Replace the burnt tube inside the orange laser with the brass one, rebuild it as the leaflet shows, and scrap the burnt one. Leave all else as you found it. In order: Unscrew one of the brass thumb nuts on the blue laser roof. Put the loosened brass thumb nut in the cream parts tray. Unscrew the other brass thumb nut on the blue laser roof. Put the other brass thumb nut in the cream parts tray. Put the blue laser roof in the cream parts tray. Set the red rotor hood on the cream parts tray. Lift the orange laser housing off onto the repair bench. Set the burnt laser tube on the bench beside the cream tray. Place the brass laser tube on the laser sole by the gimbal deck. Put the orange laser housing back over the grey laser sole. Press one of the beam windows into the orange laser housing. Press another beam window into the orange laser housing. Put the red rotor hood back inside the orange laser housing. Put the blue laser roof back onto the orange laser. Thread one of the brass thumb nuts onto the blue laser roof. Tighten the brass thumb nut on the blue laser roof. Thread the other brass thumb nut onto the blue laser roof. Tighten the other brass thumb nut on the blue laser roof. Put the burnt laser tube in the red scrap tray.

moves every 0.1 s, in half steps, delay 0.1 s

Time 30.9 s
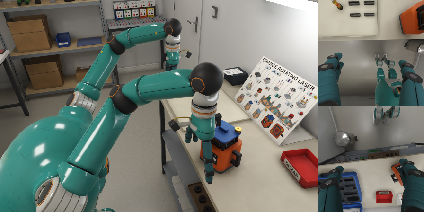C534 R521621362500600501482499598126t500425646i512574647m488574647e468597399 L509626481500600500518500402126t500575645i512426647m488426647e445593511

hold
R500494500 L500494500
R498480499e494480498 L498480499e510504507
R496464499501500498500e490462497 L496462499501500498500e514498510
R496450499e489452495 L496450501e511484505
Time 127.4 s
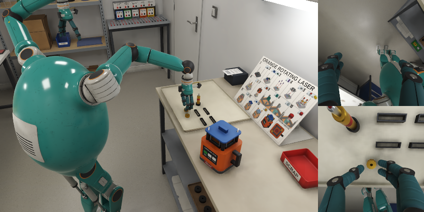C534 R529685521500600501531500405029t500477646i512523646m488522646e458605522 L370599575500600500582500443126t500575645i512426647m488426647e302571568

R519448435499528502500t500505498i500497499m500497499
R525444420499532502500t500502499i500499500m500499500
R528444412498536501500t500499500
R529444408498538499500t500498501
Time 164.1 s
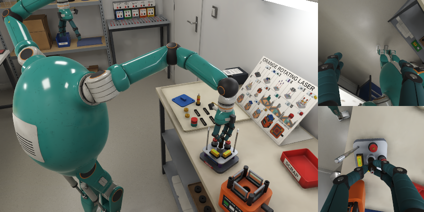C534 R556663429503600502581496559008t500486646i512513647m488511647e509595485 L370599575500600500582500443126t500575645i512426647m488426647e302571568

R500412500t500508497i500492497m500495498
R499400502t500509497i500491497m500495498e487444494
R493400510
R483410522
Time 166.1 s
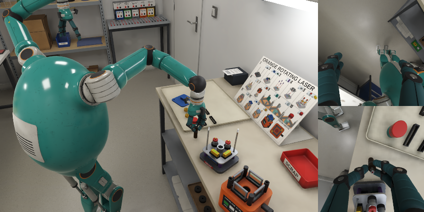C534 R535679463503600502581496559008t500487646i512513647m488511646e481607513 L370599575500600500582500443126t500575645i512426647m488426647e302571568

R501512498
hold
hold
hold
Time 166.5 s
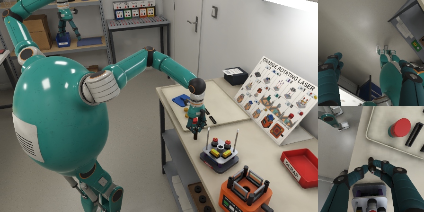C534 R535681463503600502581496559008t500487646i512512647m488511646e481608513 L370599575500600500582500443126t500575645i512426647m488426647e302571568

hold
Rt500507497i500493497m500496498
Rt500502499i500498499m500499499
Rt500499500i500501500m500501500
Rt500498500i500502500m500502500
Rt500497500i500503500m500504500
Rt500496500i500504500m500505500
Rt500491499i500509499m500510500
Rt500493500i500507500
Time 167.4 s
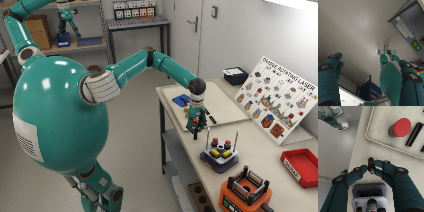C534 R535681463503600502581496559014t500483646i512515647m488514646e481609513 L370599575500600500582500443126t500575645i512426647m488426647e302571568

Rt500496500
Ri500502500m500502500
hold
hold
R500484500
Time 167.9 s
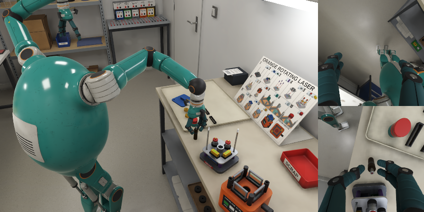C534 R535681463503600502581496559028t500477646i512522647m488522646e481609513 L370599575500600500582500443126t500575645i512426647m488426647e302571568

R500466500
R500452500500496500500
R499448502500492500500
R501456517500486500500
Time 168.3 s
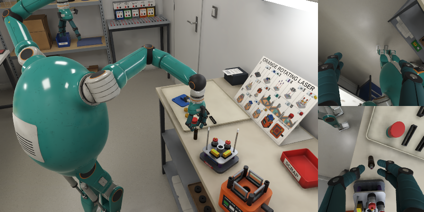C534 R535675463503600502580496560028t500477646i512522647m488522646e481605513 L370599575500600500582500443126t500575645i512426647m488426647e302571568

R506470537500476500500
R512484566500460500500
R516492588500448500500e467492513
R519498601500440500500e469494512
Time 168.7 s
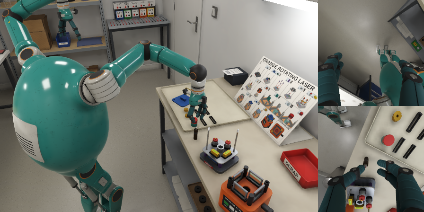C534 R536668471503600503567496574028t500477646i512522647m488522646e477601515 L370599575500600500582500443126t500575645i512426647m488426647e302571568

R520498604500436500500
R520502604500434500500
R521498606502436501500
R519498606502436501500
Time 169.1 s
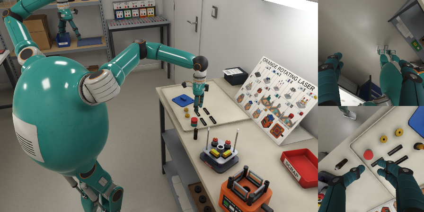C534 R540668493501600503527497596028t500477646i512522647m488522646e471601517 L370599575500600500582500443126t500575645i512426647m488426647e302571568

R519500606501436498500
R519500606501436498500
R520500604500436500500
R519500593502442501500
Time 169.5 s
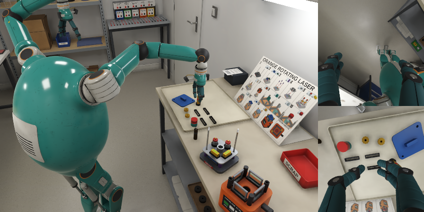C534 R544668516499600503479497598028t500477646i512522647m488522646e471603517 L370599575500600500582500443126t500575645i512426647m488426647e302571568

R515500577502450499500
R511500555502464499500
R508500536502478501500
R503500518502490501500
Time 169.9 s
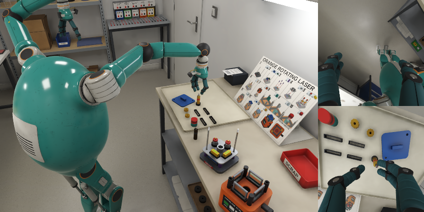C534 R548668532498600503445496583028t500477646i512522647m488522646e476604515 L370599575500600500582500443126t500575645i512426647m488426647e302571568

hold
R500500500501500498500
hold
R502502501
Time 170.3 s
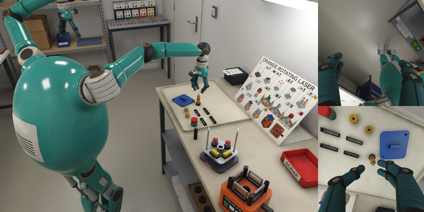C534 R548668535498600503441496581028t500477646i512522647m488522646e477604515 L370599575500600500582500443126t500575645i512426647m488426647e302571568

R503516505
R504532507
R504544507
R502544507
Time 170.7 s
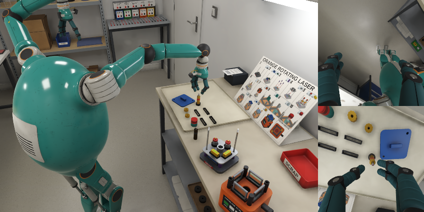C534 R548671536498600503441496581028t500477646i512522647m488522646e478606514 L370599575500600500582500443126t500575645i512426647m488426647e302571568

R501540504
R499530502
R500518500
hold
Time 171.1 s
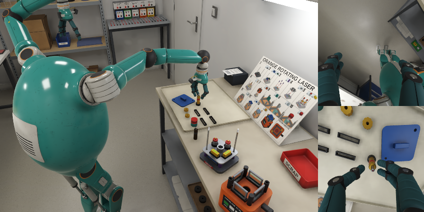C534 R549680536498600503441496581028t500477646i512522647m488522646e479611514 L370599575500600500582500443126t500575645i512426647m488426647e302571568

hold
Rt500504500i500495500m500497501
Rt500505500i500494500m500496501
Rt500505500m500496500
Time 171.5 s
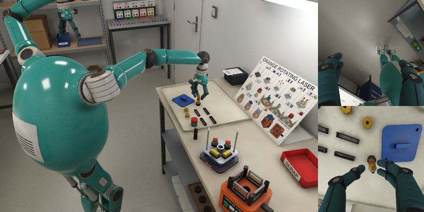C534 R549680537498600503441496581025t500479646i512521647m488521647e479612514 L370599575500600500582500443126t500575645i512426647m488426647e302571568

Rt500505500i500494500m500494500
Rt500505500i500494500m500494500
Rt500505500i500494500
Rt500505500i500494500m500494500
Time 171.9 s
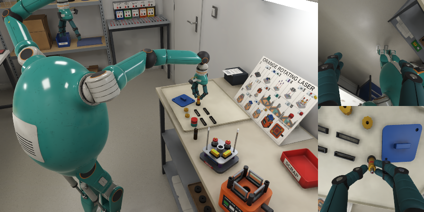C534 R549680537498600503441496581013t500485646i512514647m488515647e479612514 L370599575500600500582500443126t500575645i512426647m488426647e302571568

Rt500500499i500499500m500494500
Rt500500499i500500499m500494499
Rt500505498i500495498m500498498
Rt500509497i500493497m500497498
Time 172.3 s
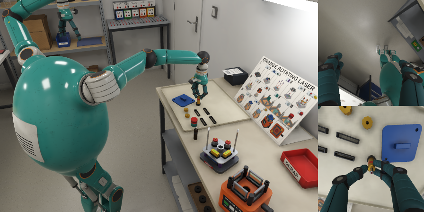C534 R549680537498600503441496581010t500484646i512513647m488511647e479611514 L370599575500600500582500443126t500575645i512426647m488426647e302571568

hold
Ri500494498m500496498
hold
hold
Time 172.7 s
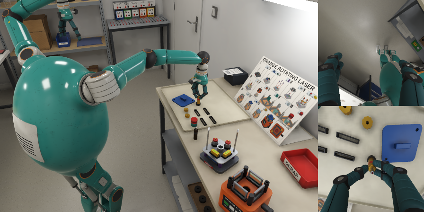C534 R549680537498600503441496581008t500487645i512512647m488512647e479612514 L370599575500600500582500443126t500575645i512426647m488426647e302571568

R500482500
R500464500
R500440500
R501426496
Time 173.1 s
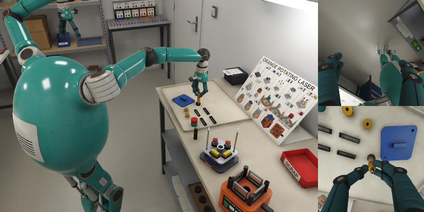C534 R549675537498600503441496581008t500487645i512512647m488512646e479610514 L370599575500600500582500443126t500575645i512426647m488426647e302571568

R503410484t500508497i500493497m500495498
R502410465t500509497i500492497m500494498e495444496
R503428438e493448496
R506448414e495460496
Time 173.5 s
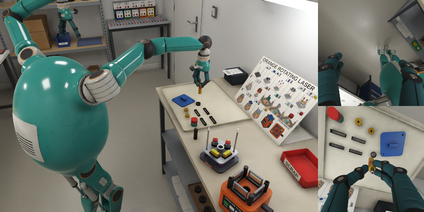C534 R549657532498600504441496581008t500487645i512512647m488512646e478600514 L370599575500600500582500443126t500575645i512426647m488426647e302571568

R508462400
R509466398499500502500
R509468398
R507470398
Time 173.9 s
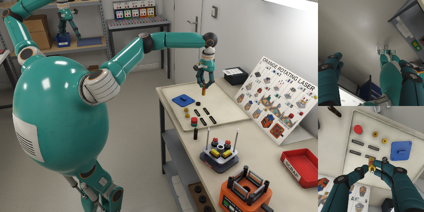C534 R551649510498600504441495581008t500487646i512512647m488512646e478592513 L370599575500600500582500443126t500575645i512426647m488426647e302571568

R507468398
R507468396
R509468396
R509468398498500501500
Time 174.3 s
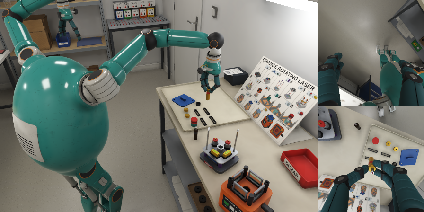C534 R553642488498600504441496581008t500487646i512512647m488512646e482587509 L370599575500600500582500443126t500575645i512426647m488426647e302571568

R509470398
R507470398
R507472396
R507476396e539472451
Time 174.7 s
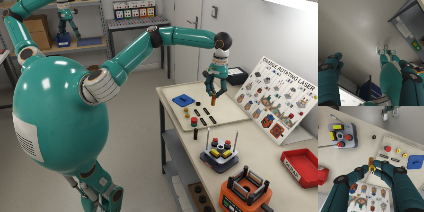C534 R554635466498600504441496581008t500487646i512512647m488512646e490582501 L370599575500600500582500443126t500575645i512426647m488426647e302571568

R510482395
R509490396
R509500396
R508512400
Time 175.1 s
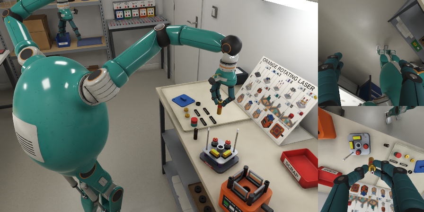C534 R556632444498600504441496581008t500487646i512512647m488512646e499577490 L370599575500600500582500443126t500575645i512426647m488426647e302571568

R506540423
R504568451
R502586478
R502586494
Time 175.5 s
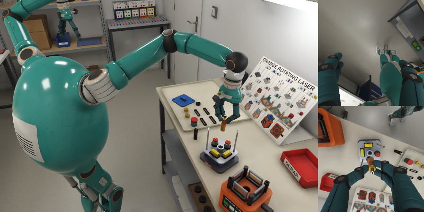C534 R557643429498600503441496581008t500487646i512512647m488512646e506580480 L370599574500600500582500443126t500575645i512426647m488426647e302571568

R500570500
R500550500
R500532500
R499522502
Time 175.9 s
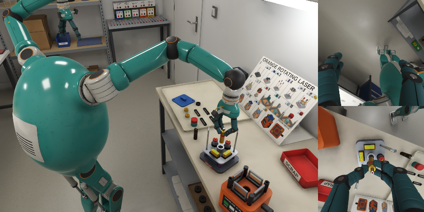C534 R557657429498600503441496581008t500487646i512512647m488512646e509587481 L370599575500600500582500443126t500575645i512426647m488426647e302571568

R499512502
hold
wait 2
R500500500
R500506500
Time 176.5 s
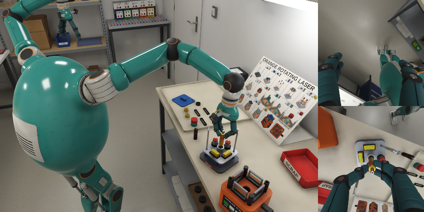C534 R557659429498600503441496581008t500487646i512512647m488512646e509589481 L370599575500600500582500443126t500575645i512426647m488426647e302571568

R499510498
R499510498502500499500
R501510498
R500510500
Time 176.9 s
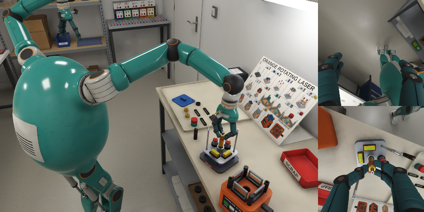C534 R557661428498600504441496581008t500487646i512512647m488512646e510590481 L370599575500600500582500443126t500575645i512426647m488426647e302571568

R499512502
R499512502
R500512500
R501510498
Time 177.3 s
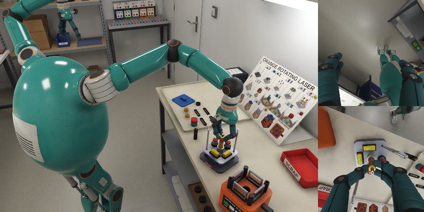C534 R557664429498600504441496581008t500487646i512512647m488512646e510591481 L370599575500600500582500443126t500575645i512426647m488426647e302571568

R500510500
R500510500
R500510500
R500510500
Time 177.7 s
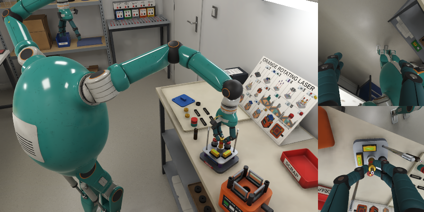C534 R557666428498600504441496581008t500487646i512512647m488512646e510592481 L370599575500600500582500443126t500575645i512426647m488426647e302571568

R500512500
hold
R500502500
R500500500
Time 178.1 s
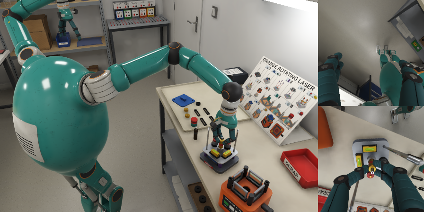C534 R557668428498600504441496581008t500487646i512512647m488512646e511593481 L370599575500600500582500443126t500575645i512426647m488426647e302571568

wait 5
Rt500505498i500495499m500497499
Rt500501500i500499500m500499500
Rt500499500i500501500m500501500
Rt500497500i500503500m500503500
Rt500496500i500504500m500504500
Rt500493500i500507500m500508500
Rt500492500i500508499m500508500
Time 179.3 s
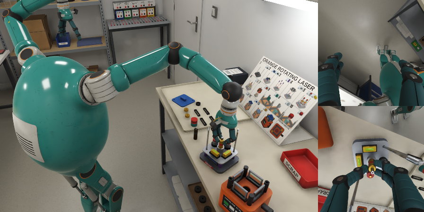C534 R557668428498600504441496581013t500484646i512515647m488514647e511593481 L370599575500600500582500443126t500575645i512426647m488426647e302571568

Rt500494500
Ri500503500m500503500
Ri500501500
hold
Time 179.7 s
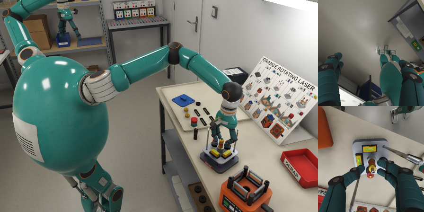C534 R557668428498600504441496581028t500477646i512522647m488522647e511593481 L370599575500600500582500443126t500575645i512426647m488426647e302571568

hold
R500484500
R500466500t500497500i500503500m500504500
R500448500500510500500t500488500i500512500m500512500
R498434499498522499500t500480500i500520500m500520500
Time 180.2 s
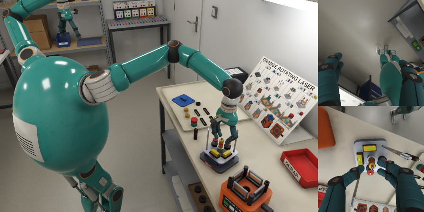C534 R557663428499600504442496581031t500475646i512523647m488523647e510591481 L370599575500600500582500443126t500575645i512426647m488426647e302571568

R500420494498538499500t500475500i500526500m500526500
R504416480500554500500t500472500i500528500m500528500
R509436448499562502500t500473499i500529499m500529499
R513462418498564501500t500473498i500524499m500524499
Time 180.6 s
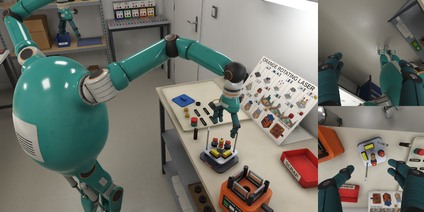C534 R558646426500600504470497595088t500447647i512552647m488552648e509585480 L370599575500600500582500443126t500575645i512426647m488426647e302571568

R515484398498566501500t500478496i500523496m500523496
R517496392498568499500t500486497
R519500393498568499500t500493498
R518500395498566499500i500503499
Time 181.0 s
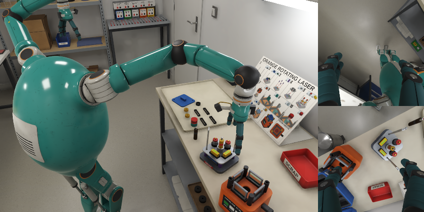C534 R561643404500600502520498598126t500422643i512577644m488577644e516586464 L370599575500600500582500443126t500575645i512426647m488426647e302571568

R518504395498566499500
R517512397498566499500
R514522408499560498500
R511530426499552498500
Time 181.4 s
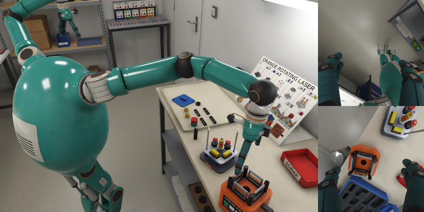C534 R565645382500600501563499577126t500420643i512579644m488579644e520590443 L370599575500600500582500443126t500575645i512426647m488426647e302571568

R510526451498538499500
R506518471498524499500
R502510486
hold
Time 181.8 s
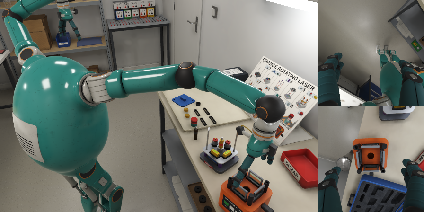C534 R566650372500600500581500559126t500420643i512579644m488579644e520594430 L370599575500600500582500443126t500575645i512426647m488426647e302571568

hold
hold
hold
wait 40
R502518501
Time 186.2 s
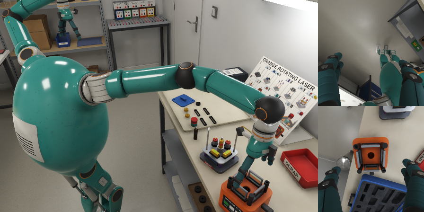C534 R566650372500600500580500560126t500420643i512579644m488579644e520594430 L370599575500600500582500443126t500575645i512426647m488426647e302571568

R502538501
R502560501
R502572499
R502570499
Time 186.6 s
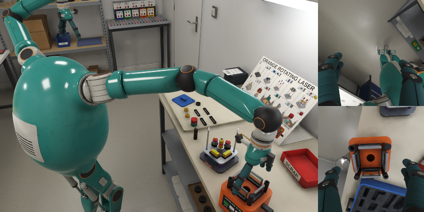C534 R567660372500600500580500560126t500420643i512579644m488579644e520597430 L370599575500600500582500443126t500575645i512426647m488426647e302571568

R502556501501502498500
R502542501
R500530500500500500500
R500518500
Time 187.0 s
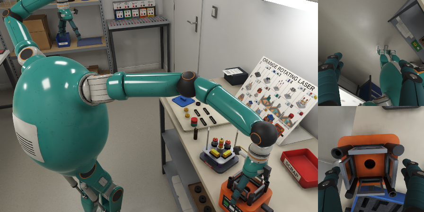C534 R567671372501600501581499559126t500420643i512579644m488579644e521603429 L370599575500600500582500443126t500575645i512426647m488426647e302571568

hold
hold
Rt500508503i500497502m500497502
Rt500515503i500489503m500489503
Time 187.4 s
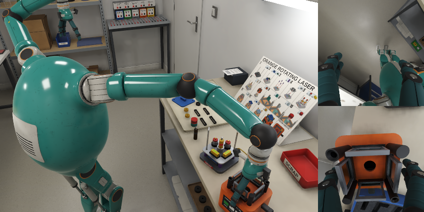C534 R567673372501600500581499559126t500420643i512579644m488579644e521604429 L370599575500600500582500443126t500575645i512426647m488426647e302571568

Ri500489503
Rt500504501i500490502m500490502
Rt500496500i500496502m500496502
Rt500508504i500488504m500488504
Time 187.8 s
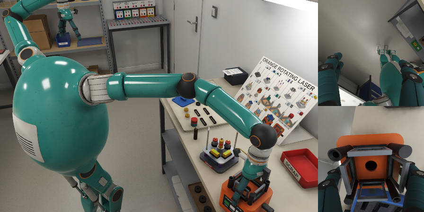C534 R567673372501600501581499559125t500428645i512571646m488571646e521604429 L370599575500600500582500443126t500575645i512426647m488426647e302571568

Rt500523507i500481505m500481505
Rt500529506i500478504m500479504
Rt500530506i500477503m500478503
Rt500531506i500476503m500476503
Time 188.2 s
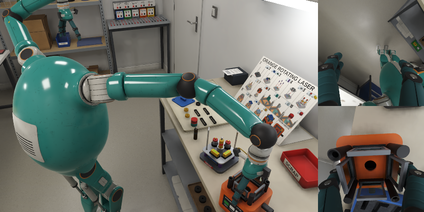C534 R567672372500600500581500559123t500429646i512569647m488568647e521604429 L370599575500600500582500443126t500575645i512426647m488426647e302571568

hold
hold
R500500500
R500498500500500500500
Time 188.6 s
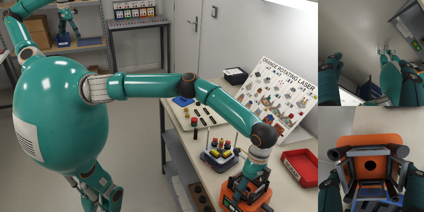C534 R567672372500600500581500559122t500428646i512568647m488568647e521604429 L370599575500600500582500443126t500575645i512426647m488426647e302571568

R500496500
R500492500500500500500
R500480500
R500466500
